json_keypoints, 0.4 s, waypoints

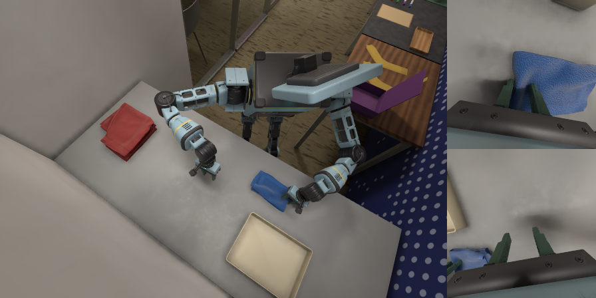R 438 -382 937, 19 4 -98, -54 -83 -14, 46. L 542 36 801, -3 -30 -95, -65 -72 25, 32. Base. Camera 749 -358 1907, -42 5 -90, 3 100 4
{"right": {"points": [415.7, -386.8, 1054.4, 455.9, -354.8, 941.1, 420.3, -409.2, 932.1]}, "left": {"points": [545.6, 72.0, 915.2, 525.1, 16.9, 807.3, 559.2, 54.6, 794.4]}, "base": [0.0, 0.0, 0.000]}

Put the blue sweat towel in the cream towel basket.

{"right": {"points": [415.9, -386.9, 1054.3, 456.1, -354.8, 941.0, 420.5, -409.2, 932.0]}, "left": {"points": [542.1, 67.7, 913.4, 524.7, 15.9, 804.4, 552.5, 46.6, 793.8]}, "base": [-0.2, 0.1, 0.000]}
